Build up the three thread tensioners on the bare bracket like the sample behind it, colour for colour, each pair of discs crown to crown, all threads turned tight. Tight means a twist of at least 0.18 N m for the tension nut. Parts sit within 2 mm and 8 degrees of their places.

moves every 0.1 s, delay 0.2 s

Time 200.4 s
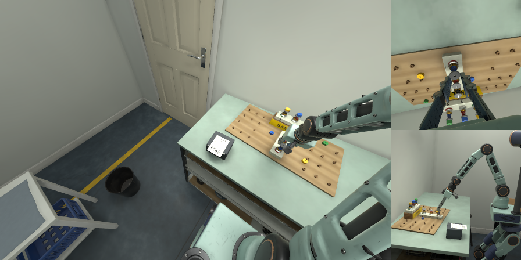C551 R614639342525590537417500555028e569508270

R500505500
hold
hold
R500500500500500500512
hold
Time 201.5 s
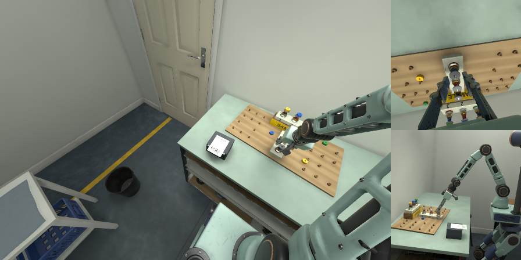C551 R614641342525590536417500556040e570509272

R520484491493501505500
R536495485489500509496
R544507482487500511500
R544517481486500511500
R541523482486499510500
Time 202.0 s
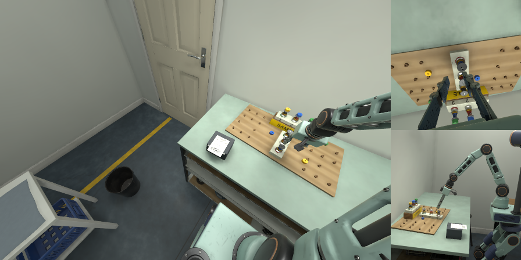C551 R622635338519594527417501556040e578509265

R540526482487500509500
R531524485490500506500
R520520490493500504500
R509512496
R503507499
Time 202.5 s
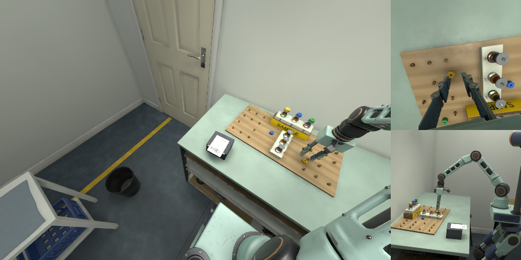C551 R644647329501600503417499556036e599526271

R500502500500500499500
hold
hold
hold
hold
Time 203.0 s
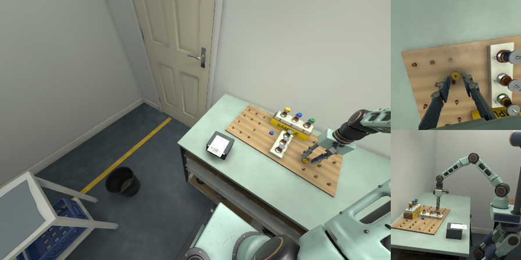C551 R646650328500600500417500556036e602529273

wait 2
R500507500
R500513501499500499500
R500514501
R500509501
R500505499
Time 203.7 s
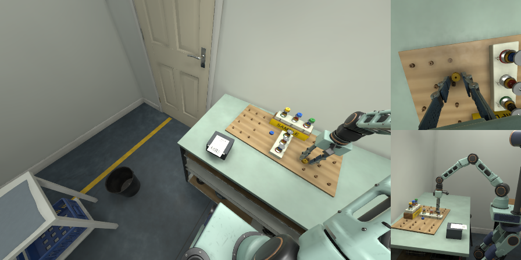C551 R646654328501600499417501556036e602531274

R500503499
R500502500
hold
hold
R500500500500500500480
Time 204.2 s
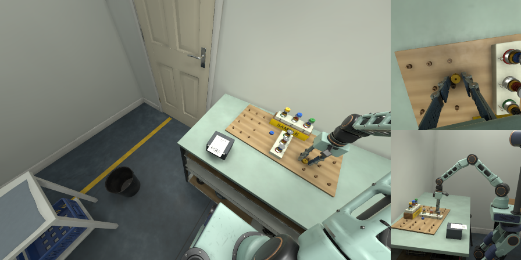C551 R646656328501600499417501556036e603532275

hold
hold
hold
hold
hold
R499491504
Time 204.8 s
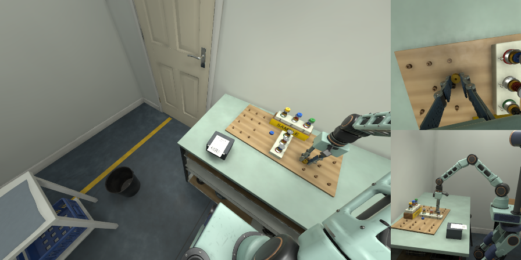C551 R646656328501600499417501556025e603532275

R498482509
R495476520
R492474530
R490475535
R490477536
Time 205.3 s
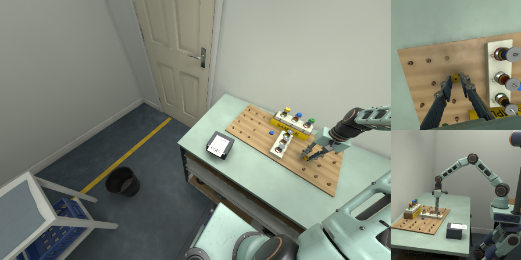C551 R645650333501600500417501556025e601531276

R490480538501500501500
R490481540
R489485539
R490488538
R492497530
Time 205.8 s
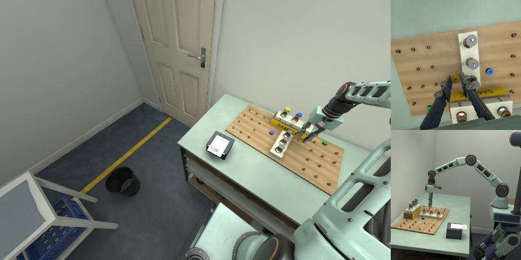C551 R639637353500600500417500556025e597534285

R495504520
R498506510
R499503503
hold
hold
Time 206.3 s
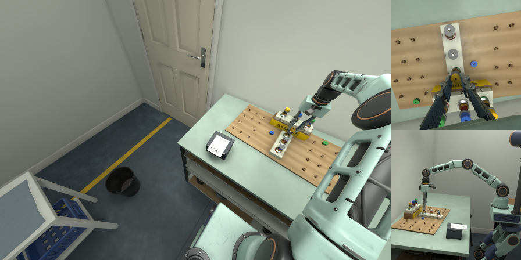C551 R636635367500600500417500556025e595542294

hold
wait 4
R500501500
R501503500
R501505500499500499500
R500505500
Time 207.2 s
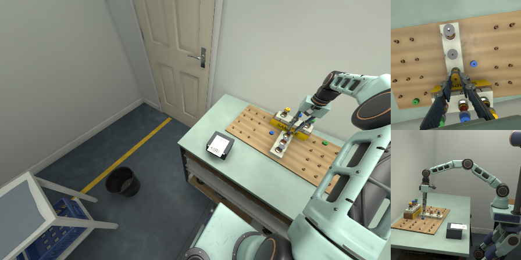C551 R636636367500600500417500556025e595542294

R499505500
R500505500
R500505500
R500504500
R500501500
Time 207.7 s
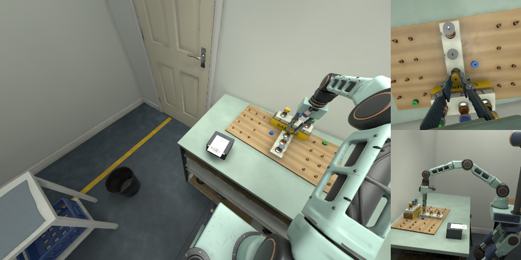C551 R636638367501600499417501556025e595543295

hold
hold
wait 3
R500501500500504500500
R500501500500523500500
R500501500500540501510
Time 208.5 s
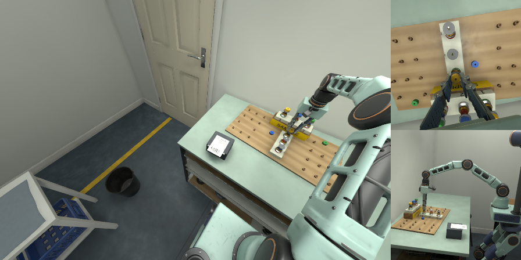C551 R636638367501600499417501556025e595543295

R500501500500529500505
R500500500500511500500
R500499500
hold
R502500498
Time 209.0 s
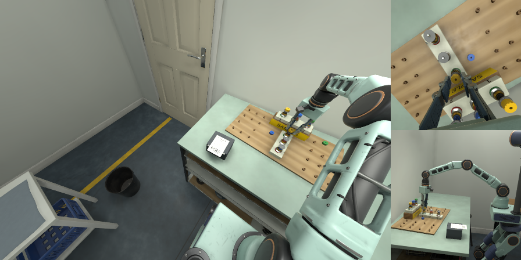C551 R636638367501600499447501585030e593542296

R504500496
R508500499
R511500503
R507500508
R497500509
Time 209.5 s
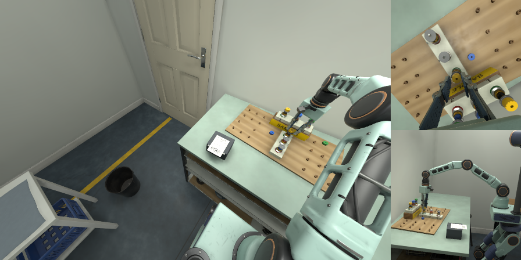C551 R637638367500600499446501584031e594543296

R485500501
R480500491
R486499488
R499500490
R514500499
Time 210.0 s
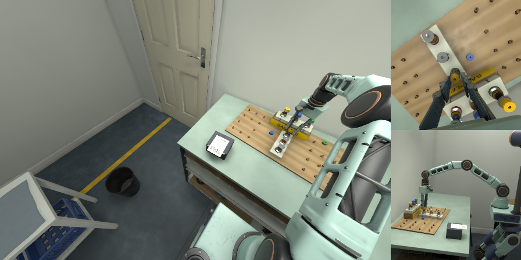C551 R634639367501600499447501585031e592542296

R520501508
R514501512
R500501510
R486500502
R480500492
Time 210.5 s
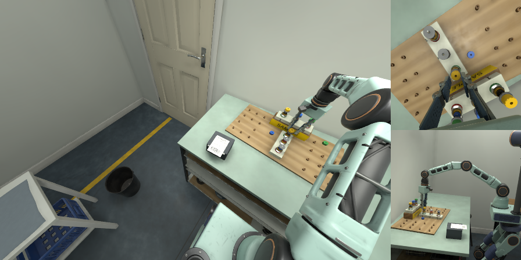C551 R638638368500600499447501584030e594545297

R486499488
R499499489
R514500498
R520501509
R515501513
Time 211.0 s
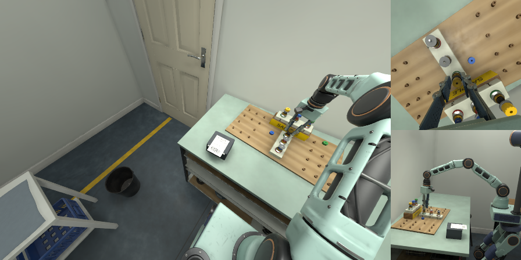C551 R634638365501600499447501584030e592539294

R500501510500500499500
R485500501
R480499491
R486499488
R500500490
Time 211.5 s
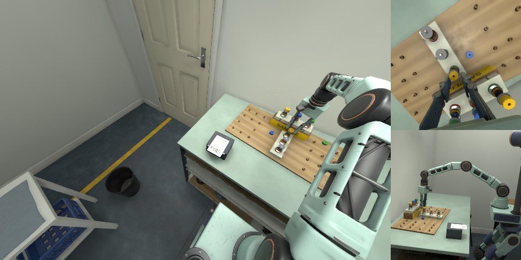C551 R636639368501600499446501584031e592544297

R515500499
R520501509
R513501512
R500501510
R486500501
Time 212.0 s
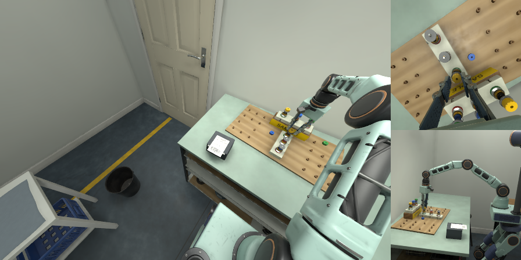C551 R637638367501600500446501584031e593543296

R480500491
R486499488
R499499490
R514500499
R520501509
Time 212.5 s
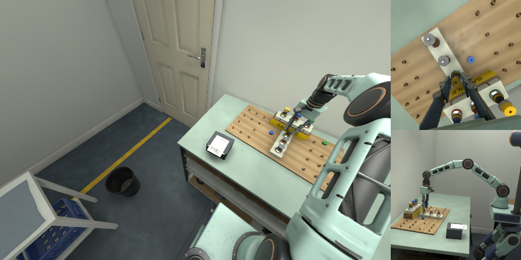C551 R633639366501600499446501584030e591540295

R514501512
R500501510
R485500501
R479500491
R486500488
